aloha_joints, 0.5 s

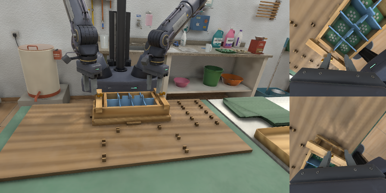R joints -29 22 -21 118 -17 46 75, 382 -165 126, 0 0 -100, -80 -61 -1, 42. L joints 8 29 35 117 -43 57 1, 380 115 125, 1 0 -100, -80 -60 -1, 43. Torso joints 539. Base. Camera 1114 -109 452, -87 22 -43, 21 98 7
[0.143, 0.502, 0.610, 2.038, -0.748, 0.988, 0.024, 0.39, -0.510, 0.380, -0.360, 2.060, -0.296, 0.799, 1.305, 0.39, 0.539, 0.000, 0.000, 0.000]

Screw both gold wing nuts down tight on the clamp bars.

[0.185, 0.429, 0.549, 2.077, -0.695, 0.950, 0.184, 0.38, -0.526, 0.408, -0.277, 2.062, -0.317, 0.806, 1.142, 0.38, 0.539, 0.000, 0.000, 0.000]
